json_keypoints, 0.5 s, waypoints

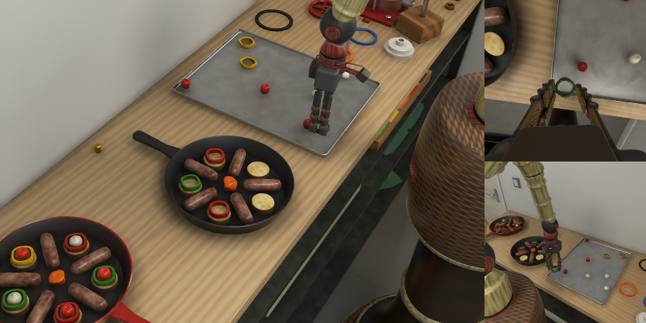R 412 -159 82, -1 0 -100, -29 -96 0, 45. Base. Camera 621 1237 1226, -1 -73 -68, -100 -5 7
{"arm": {"points": [413.1, -158.9, 201.7, 421.0, -127.7, 81.6, 402.1, -189.8, 81.8]}, "base": [0.0, 0.0, 0.000]}

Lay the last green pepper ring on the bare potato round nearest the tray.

{"arm": {"points": [445.1, -129.7, 213.2, 435.1, -99.9, 93.3, 453.5, -159.0, 93.1]}, "base": [0.1, 0.0, 0.000]}
